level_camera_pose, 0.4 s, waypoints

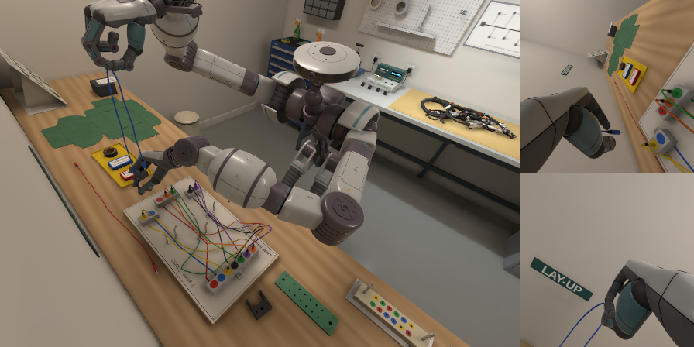R -312 214 537, -30 90 -31, -62 -43 -66, 0, tips 24 50 134, 28 65 135, 9 56 78. L -336 592 544, -51 76 -41, 73 12 -68, 6, tips 22 -39 153, 24 -76 155, 9 -54 93. Base. Camera 777, 7 67 74, 99 -11 0
R422554384470590469438457434000t500500500i500500500m500500500 L416648386449576459573512432006t500500500i500500500m500500500 B500500500

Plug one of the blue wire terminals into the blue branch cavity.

Rt504522485i504481486 L416648386450577461573512432000t500498500i500502500m499500500
